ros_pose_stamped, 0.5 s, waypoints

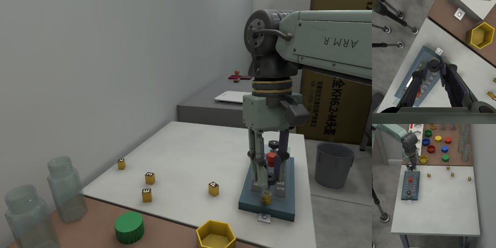R 449 211 84, -8 7 -99, 64 77 0, 26. Base. Camera 319 585 332, 62 -70 -36, -76 -65 -5
pose: {position: {x: 0.4494, y: 0.2106, z: 0.0841}, orientation: {x: -0.342, y: -0.938, z: -0.019, w: 0.051}}
gripper: {position: 0.0261}
base: {forward: 0.0000, left: 0.0000, turn_left: 0.000}

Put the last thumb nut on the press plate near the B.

pose: {position: {x: 0.4499, y: 0.2096, z: 0.0747}, orientation: {x: -0.342, y: -0.938, z: -0.019, w: 0.051}}
gripper: {position: 0.0226}
